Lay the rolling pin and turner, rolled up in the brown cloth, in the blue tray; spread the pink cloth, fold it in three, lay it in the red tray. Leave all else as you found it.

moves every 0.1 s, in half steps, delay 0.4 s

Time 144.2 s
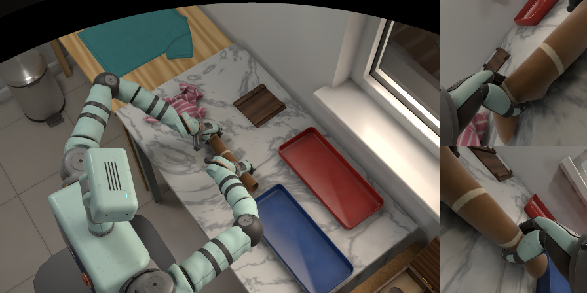C560 R502920464500600499582500557021t513522603i518556605m504556604e504849384 L475920503500600500418500443027t513479603i517440605m504439605e392840507

Lt500493499i500506499m500503499
Rt500501500m500499500 Lt500496500i500505500m500502500
Rt500501500i500497499 Lt500497500i500503500
Rt500501500i500498500 Lt500497500
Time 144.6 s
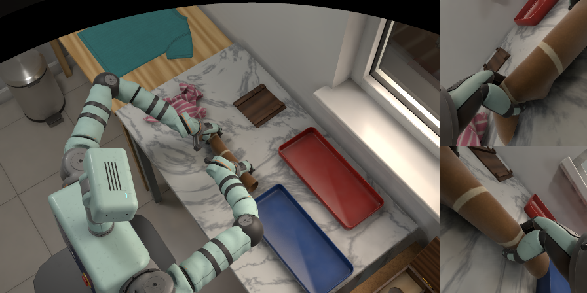C560 R502920464500600499582500557019t513523604i517555605m504554605e504849384 L475920503500600500418500443025t513479604i518441605m504441605e392840507

Rt500501500 Lt500497500
Rt500501500 Li500502500m500502500
Lt500497500
hold
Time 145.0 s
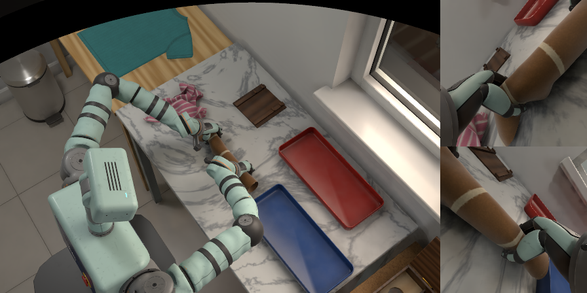C560 R502920464500600499582500557021t513521604i517554605m504554605e504849384 L475920503500600500418500443028t513481604i518441606m504440605e392840507

L499494498
R499478496 L499478498
R499452496t500501500 L499452498e496470499
R499436498 L499436496e494460498
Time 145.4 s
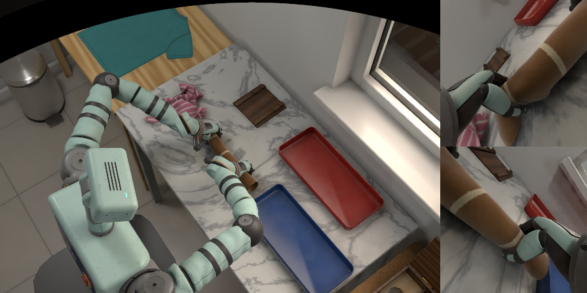C560 R502920464500600499582500557022t513520604i517554606m504553605e504849384 L475920503500600500418500443030t513483605i518440606m504440606e392840507

R497430497 L499430498e492462498
R499432498 L499434498e490464497
R501436498 L501436498e490470497
R499456496 L499456496e494482498
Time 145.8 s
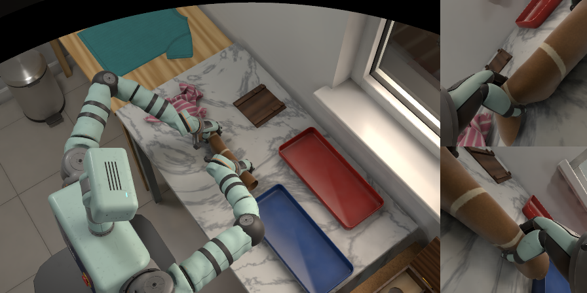C560 R502916464500600499582500557022t513520604i517554606m504553605e505846383 L475916503500600500418500443030t513483605i518440606m504440606e391837507

L499482498e502494499
R501494498 L501494498
hold
hold
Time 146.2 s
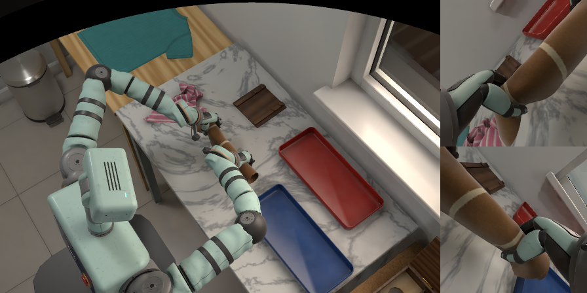C560 R502902464500600500582500557022t512519605i517554606m504553605e506837382 L475902503500600500418500443031t513484605i518440606m504440606e388829506

hold
hold
L497494495
hold
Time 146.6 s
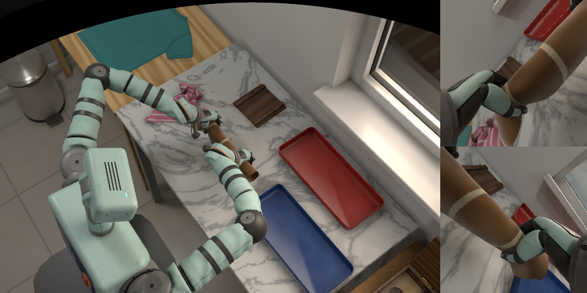C560 R502900464500600499582500557023t513519605i517554606m504554605e506836382 L475900503500600500418500443031t513484605i518440606m504440606e388828506

L499496498
hold
hold
hold
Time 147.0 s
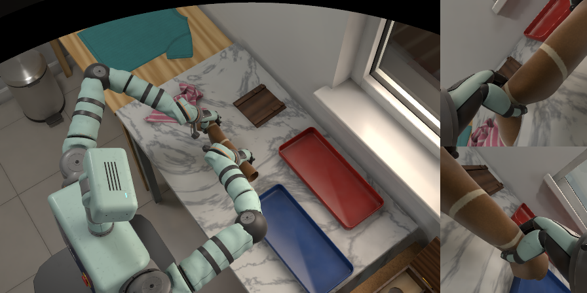C560 R502900464500600499582500557023t512519605i517554606m504554605e506836382 L475900503500600500418500443031t513484605i518440606m504440606e388828506

hold
hold
Lt500495499
hold
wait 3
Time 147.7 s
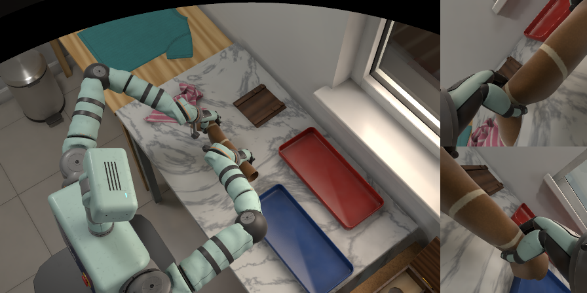C560 R502900464500600499582500557023t512519605i517554606m504554605e506836382 L475900503500600500418500443032t513484605i518440606m504440606e388828506

hold
hold
hold
hold
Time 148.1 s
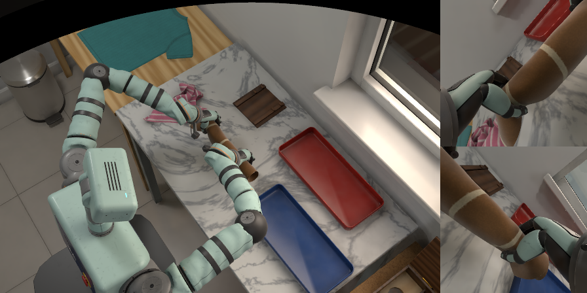C560 R502900464500600499582500557023t512519605i517554606m504554605e506836382 L475900503500600500418500443033t513485605i518440606m504440606e388828506

hold
hold
hold
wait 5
R519496470 L519496470
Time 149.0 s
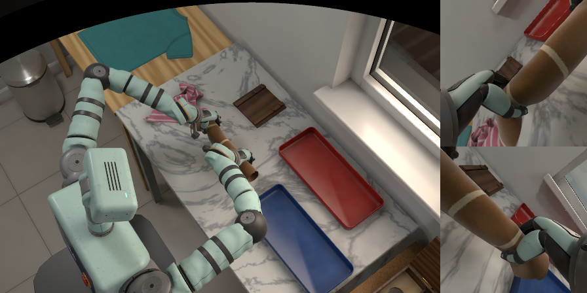C560 R502900464500600499582500557023t512519605i517554606m504554605e506836382 L475900503500600500418500443034t513486605i518439606m504440606e388828506

R541498445e534494448 L542498443
R556500429e538492434 L556498429
R561500422e539496426 L561496422
R561498420e534494420 L559496419
R559498421500498500500 L559498421
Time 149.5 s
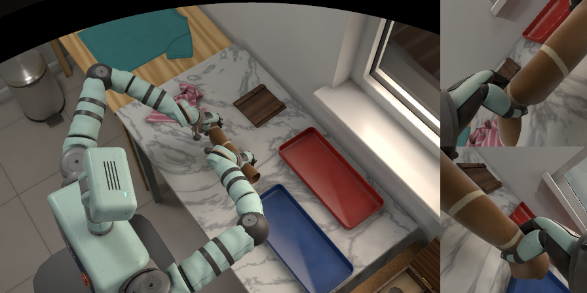C560 R505900461500600500582500557023t512519605i517554606m504554605e508836379 L477900499500600500418500443034t513486605i518439606m504440606e390828506

R558496423 L559498421499498498500
R561500422 L557500421
R561498422 L559498421500500500500
R561500422 L561498422
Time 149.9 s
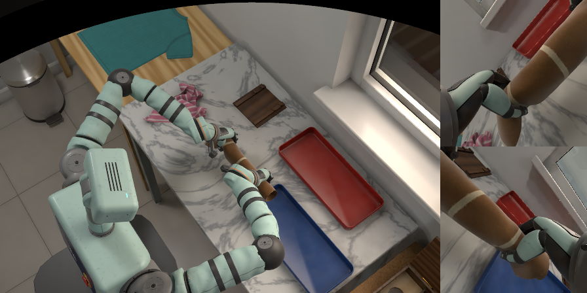C560 R519900444500600500582500557023t512519605i517554606m504553605e516834363 L491900483500600500418500443034t513486605i518439606m504440606e406829502

R560498424 L559498421e572510440
R558498423 L559498421e567508434
R558498423 L558496423
R560498424 L558496423501498498500
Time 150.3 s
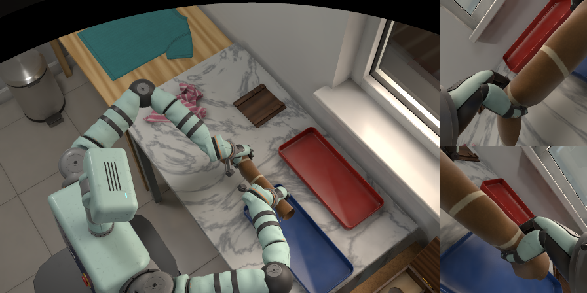C560 R532901428500600500581500558023t512519605i517554606m504553605e521834344 L504901466499600500418499442034t512486605i518439606m504440606e424831493

R560498424e490492443 L556498423
R558498425e488490449 L556500425
R558500425498498499500 L555500427
R553504428 L552504430
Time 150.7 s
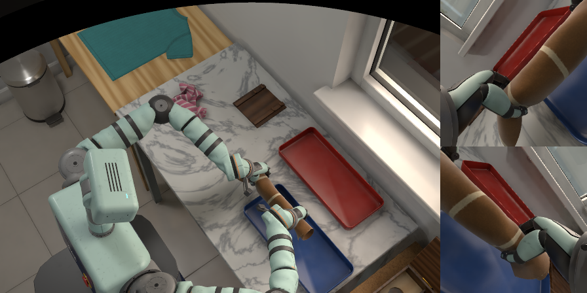C560 R546902411500600500581500558023t512519605i517554606m504553605e521834328 L518901449499600500419499442033t512486605i518439606m504440606e439833479

R532518443 L532518443
R509532461 L507532461
R492536477 L492538479
R483536489 L484538489
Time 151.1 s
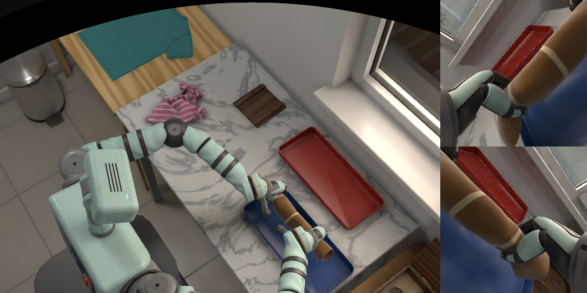C560 R559903394500600500581500559023t512519605i517554606m504553605e518832315 L531902432499600500419499441033t512485605i518439606m504441606e450838460

R481536492 L481538492
R484536491 L484536491
R486530492 L486528492e501514490
R489522495 L489522495
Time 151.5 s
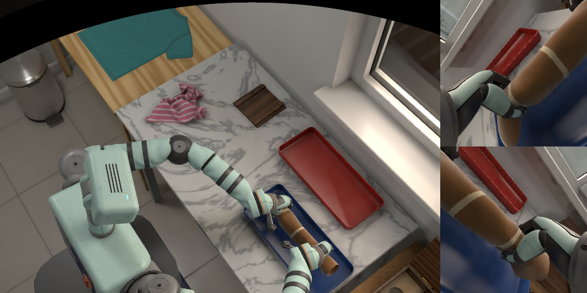C560 R562910386500600500581500559023t512519605i517554606m504554605e517835310 L534910424499600500419500441033t512485605i518439606m504441606e453844449

R492510498 L492514498
hold
hold
hold
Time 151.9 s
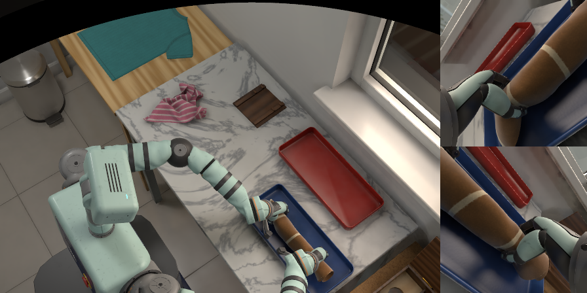C560 R559918384500600500581500559023t512519605i517554606m504554605e517839309 L531917422500600500419500441033t512485605i518439606m504440606e453848449

hold
hold
R495494503 L495496503
hold
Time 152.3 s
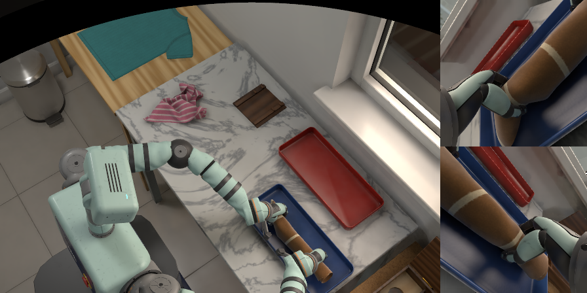C560 R559919384500600499581500559023t512519605i517554606m504554605e517840309 L531919422500600500419500441031t512484605i518441606m504441606e453849448

L495496503
hold
hold
hold
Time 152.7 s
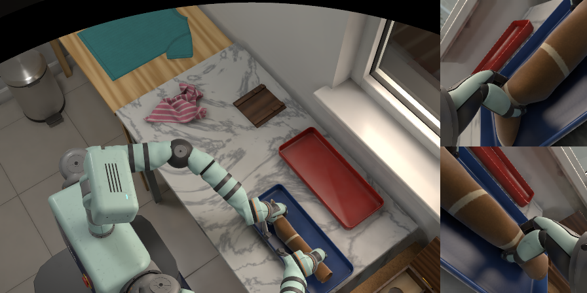C560 R558919384500600499581500559023t512519605i517554606m504554605e517840309 L531919423500600500419500441031t512484605i518441606m504441606e453849448

hold
hold
hold
hold
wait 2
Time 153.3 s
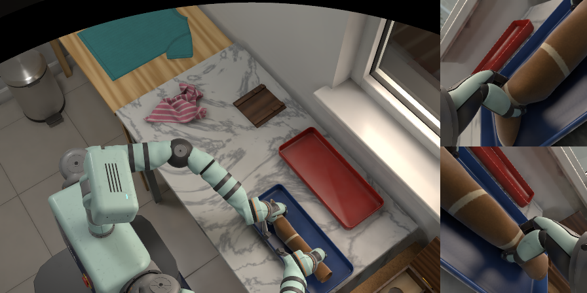C560 R558919384500600500581500559023t512518605i517554606m504554605e517840309 L531919423500600500419500441031t512484605i518441606m504441606e452849449

hold
hold
hold
hold
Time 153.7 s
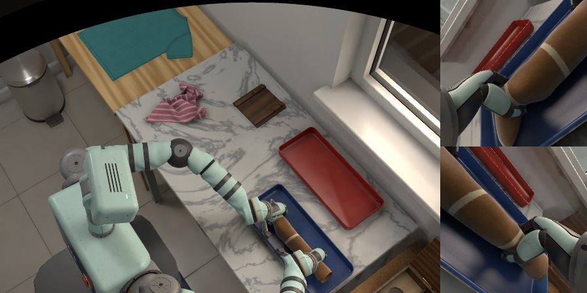C560 R558919384500600499581500559023t512518605i517554606m504554605e517840309 L531919423500600500419500441031t512484605i518441606m504441606e452849449

hold
hold
hold
hold
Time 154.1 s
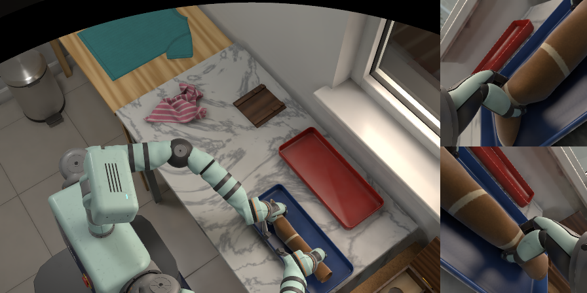C560 R558919384500600499581500559023t512519605i517554606m504554605e517840309 L531919423500600500419500441031t512484605i518441606m504441606e452849449

hold
hold
hold
hold
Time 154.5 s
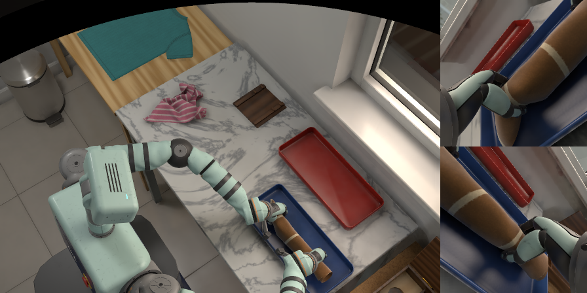C560 R558919384500600499581500559023t512519605i517554606m504554605e517840309 L531919423500600500419500441031t512484605i518441606m504441606e452849449

hold
hold
hold
hold
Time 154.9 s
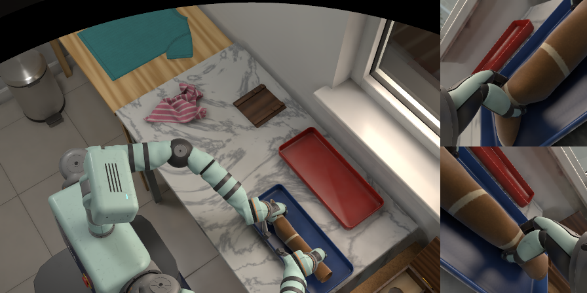C560 R558919384500600499581500559023t512519605i517554606m504554605e517840309 L531919423500600500419500441031t512484605i518441606m504441606e452849449

hold
hold
hold
hold
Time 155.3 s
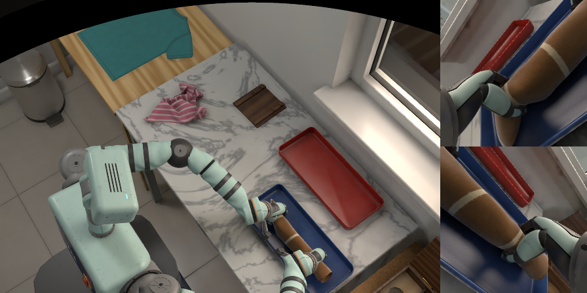C560 R558919384500600499581500559023t512519605i517554606m504554605e517840309 L531919423500600500419500441031t512484605i518441606m504440606e452849449

hold
hold
hold
hold
hold
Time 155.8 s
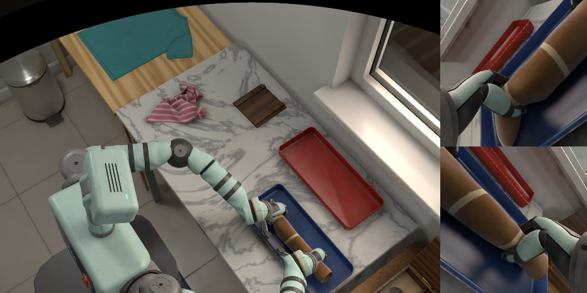C560 R558919384500600499581500559023t512519605i517554606m504554605e517840309 L531919423500600500419500441031t512484605i518441606m504440606e452849449

hold
hold
hold
hold
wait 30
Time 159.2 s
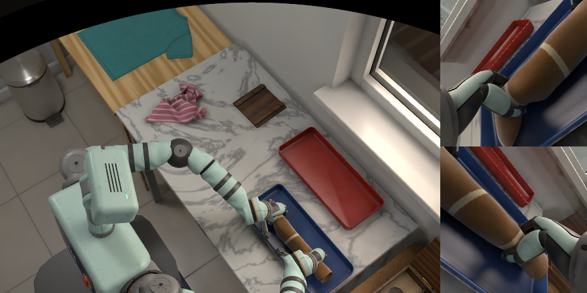C560 R558919384500600499581500559023t512519605i517554606m504554605e517840309 L531919423500600500419500441031t512484605i518440606m504440606e452849449

hold
hold
hold
hold
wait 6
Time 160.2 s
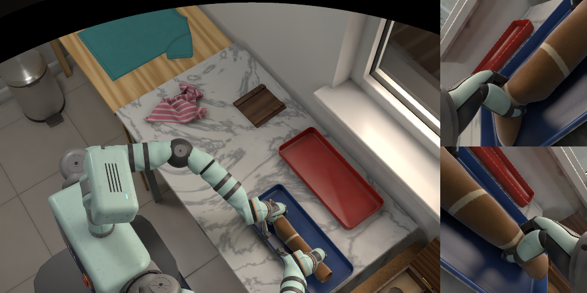C560 R558919384500600499581500559023t512519605i517554606m504554605e517840309 L531919423500600500419500441031t512484605i518441606m504440606e452849449

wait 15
R498496501i500499500
Rt500497500i500506500m500506501 Lt500501500i500497500m500496500
Rt500488500i500516500m500517501 Lt500510500i500488500m500488500
Rt500483500i500521500m500518501 Lt500515500i500483500m500483500
Rt501486499i500517499m500517499 Lm500486499
Rt501492500
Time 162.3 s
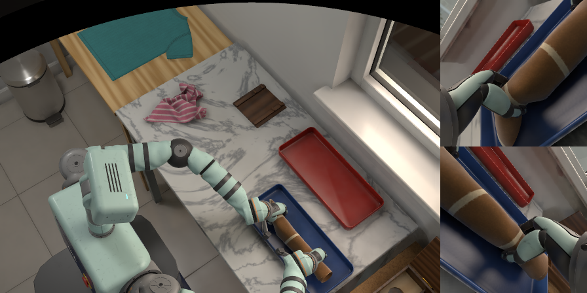C560 R558919384500600499581500559023t512519605i517554606m504554605e517840309 L531919423500600500419500441031t512484605i518440606m504440606e452849449

hold
Rt500499500
R496488501 L496490501
R496458501 L496460501
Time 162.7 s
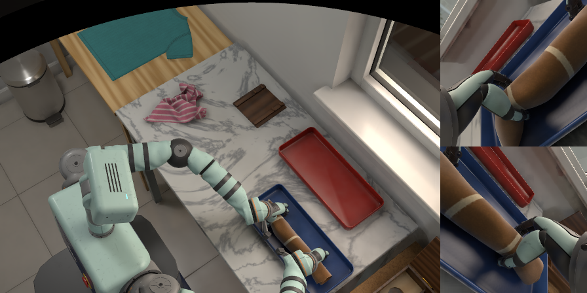C560 R558919384500600500581500559057t512504605i517574606m503572606e517840309 L530919423500600500419500441058t512496605i518425606m504425606e452849449

R498426501 L496426501
R494404505500498500500e491450489 L493404504500502500500
R490402514500494500500 L483402509500508500500
R480428538500484500500 L461428526500520500500
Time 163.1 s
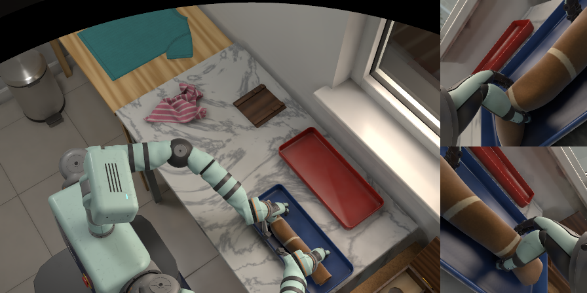C560 R558919384500600500581500559064t513501605i517578605m503578605e517839309 L530919423500600500419500441064t512499605i518423606m504422605e452849449

R471460562500474500500 L444460542499532502500
R468480574500470500500 L436480548499536502500e451478594
R466490573500470500500 L432492547499538502500e447486589
R464494571500470500500 L431496544499538502500e442498583
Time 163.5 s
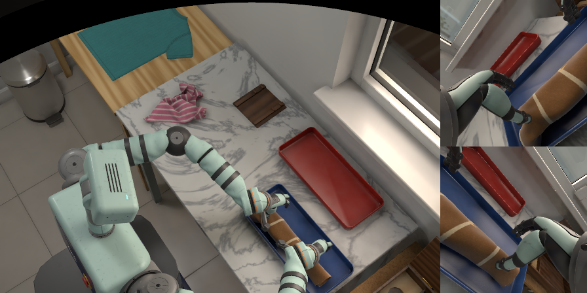C560 R558900386500600500580500560064t513501604i517578605m503578605e515830306 L529901423500600500417501444064t512499605i518423606m504422605e451837455

R465494569500470500500 L431496544499538502500e434504581
R467492569502472501500 L433496545499538502500e430502573
R466496571502470501500 L433498545499538502500e428504566
R464496571501470498500 L435498543499538502500e429502556
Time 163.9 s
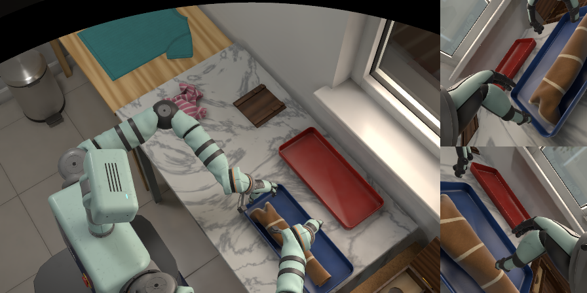C560 R551895400500600500565500576064t513501604i517578605m503578605e517829314 L516895433501600501406501467064t512499605i518423606m504422605e441831475

R464498571501472498500 L441502539499538502500
R465502569502472501500 L447504532498538501500
R465506569502472501500 L450506527498538499500
R466506567502472499500 L455508526500538500500
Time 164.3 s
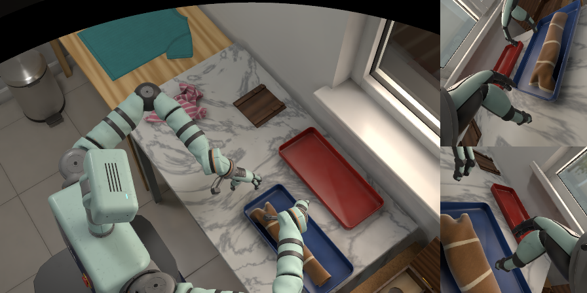C560 R544895416500600500546500589064t513501604i517578605m503578605e520831325 L502895442501600500400501495064t512499605i518423606m504422605e426831491

R464506566502472499500 L455508524500538500500
R463504568502472501500 L456506522498538499500
R463504568502472501500 L454508522498538499500
R466506567502472499500e485526571 L454508522500538500500
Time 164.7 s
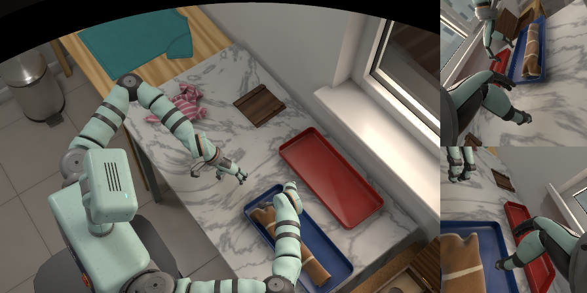C560 R537896432500600500526500597064t513501604i517578605m503578605e521835338 L491895449501600500403501523064t512499605i518423606m504422605e412832500

R466506567502472499500 L456508522499538502500
R464506566502472499500 L456506522498538501500
R466504565502472499500 L456506520498536499500
R471504556502476499500 L461506520500532500500
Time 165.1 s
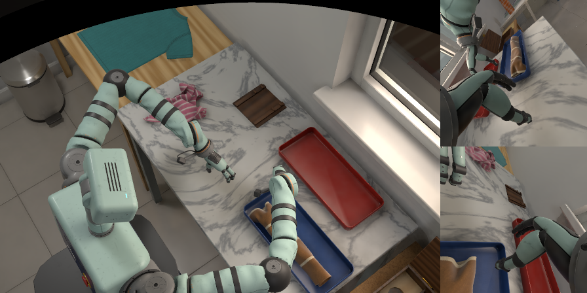C560 R530898447499600501505499600064t513501604i517578605m503578605e520841352 L481898455502600499413502550064t512499605i518423606m504422605e401833504

R475502543502482501500 L471504514500526500500
R486500521 L484502506500514500500
R494498505502498499500
hold
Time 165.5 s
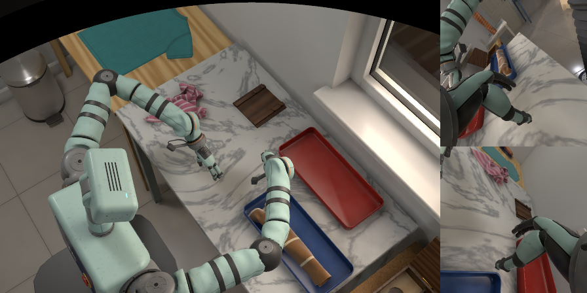C560 R522900462500600501483499598064t513501604i517578605m503578605e514846368 L472899460502600498431503572064t512499605i518423606m504422605e392836507

hold
R499496496
hold
R499496496
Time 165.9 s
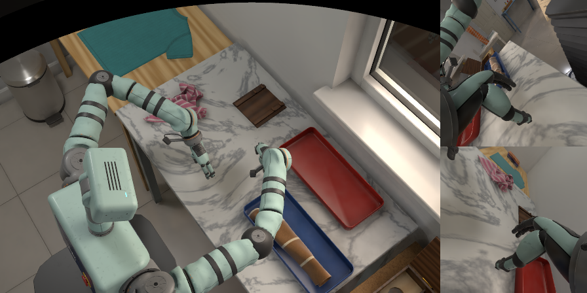C560 R519900469499600502474498597064t513501604i517578605m503578605e510849375 L468900462502600498440503580064t512499605i518423606m504422605e389838507

R500496494 L501498496
hold
hold
hold
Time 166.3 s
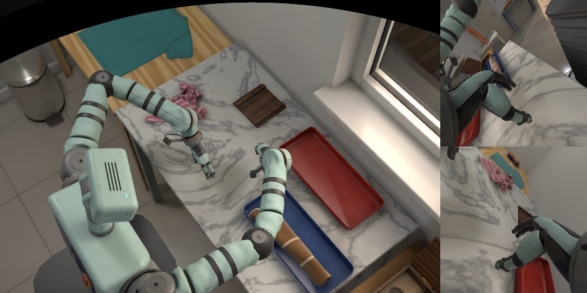C560 R519900468500600503474497597064t513501604i517578605m503578605e511849375 L468900462502600498440503580064t512499605i518423606m504422605e389838507

hold
B500505500
B499515500
B498527500
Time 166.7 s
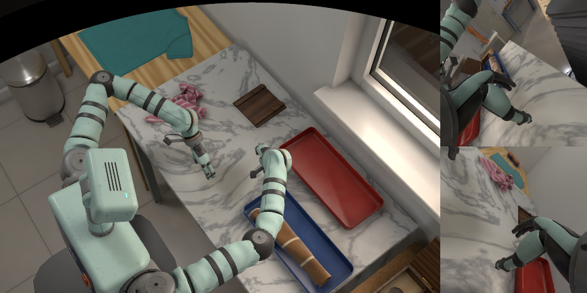C560 R519900468499600503474497597064t513501604i517578605m503578605e511849374 L468901462502600498440503580064t512499605i518423606m504422605e389838507

B498537500
B498546499
R495498503 B497553499
B496559500
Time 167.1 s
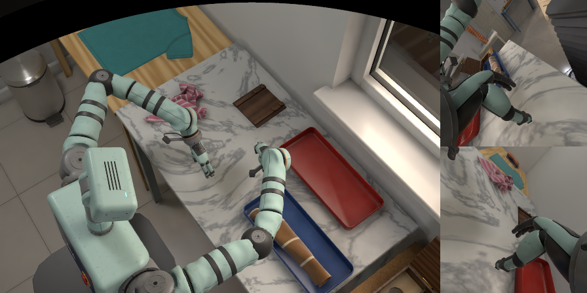C560 R518900470499600503475497597064t513501604i517578605m503578605e509849376 L466900464501600498440502580064t512499605i518423606m504422605e387838510

B496563500
B497566500
B496566500
B496564499
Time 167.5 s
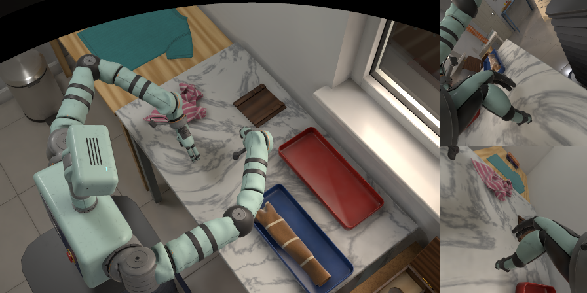C560 R504901488499600503475497597064t513501604i517578605m503578605e497849392 L453901482502600498440503580064t512499605i518423606m504422605e376838525

B497561499
B497556500
B497548500
B498539500
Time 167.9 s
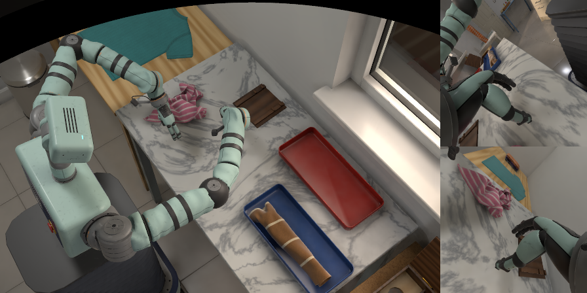C560 R486901511500600502475498597064t513501604i517578605m503578605e480849414 L435901505502600498440503580064t512499605i518423606m504422605e358838547

B498530500
B499519500
B500508500
hold
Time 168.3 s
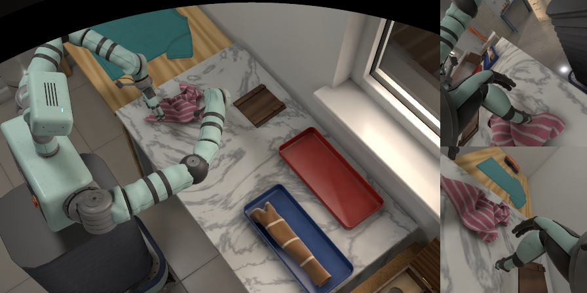C560 R472900529500600502475498597064t513501604i517578605m503578605e465849433 L421901523502600497440503580064t512499605i518423606m504422605e344838567

hold
hold
hold
hold
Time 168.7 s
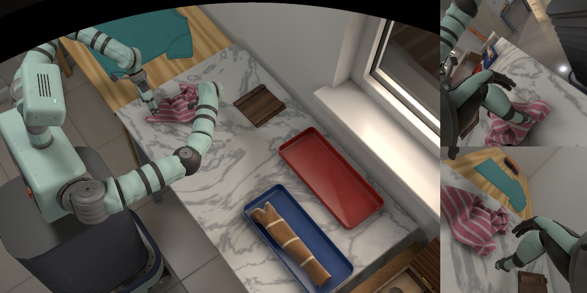C560 R468900534500600502475498597064t513501604i517578605m503578605e459849440 L416901529502600498440503580064t512499605i518423606m504422605e338838574

hold
hold
hold
R496530505t500502500i500498500 L491530502t500496500i500502499m500504500
